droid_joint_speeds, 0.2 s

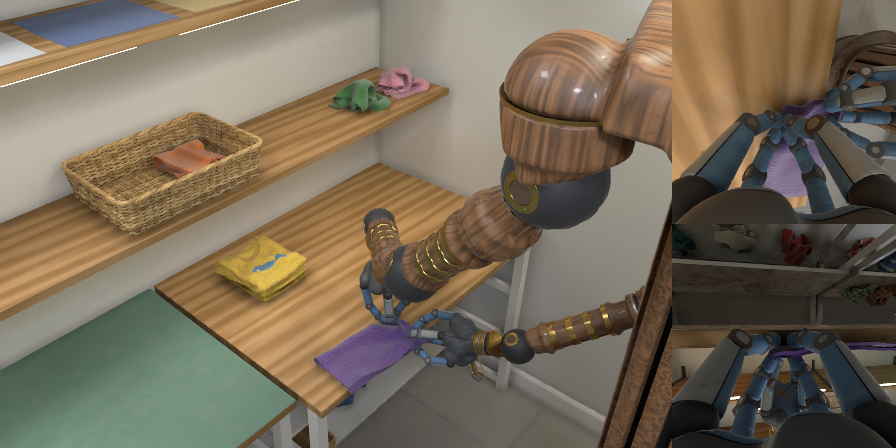R joints -38 -21 6 80 -107 -23 75, 526 -115 6, 92 13 -38, 17 73 66, 21, tips 0 -20 179, 20 0 179, 0 21 180, -25 0 179. L joints -12 36 -44 45 31 -81 87, 614 -104 29, -14 0 -99, -70 -70 10, 2, tips 0 8 179, 11 -1 179, 0 -13 180, -9 -2 175. Torso joints 580. Base. Camera -210 918 1196, 59 -59 -55, -72 -69 -3

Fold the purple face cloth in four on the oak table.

[0.01, 0.00, -0.01, 0.00, 0.01, 0.00, -0.01, 0.99, 0.000, 0.016, -0.003, -0.017, 0.000, -0.004, 0.000, -0.018, -0.002, 0.013, 0.000, 0.001, 0.00, 0.00, 0.00, 0.00, 0.00, 0.00, 0.00, 1.00, 0.000, 0.000, 0.000, 0.000, 0.000, 0.000, 0.000, 0.000, 0.000, 0.000, 0.000, 0.000, 0.000, 0.000, 0.000, 0.00]
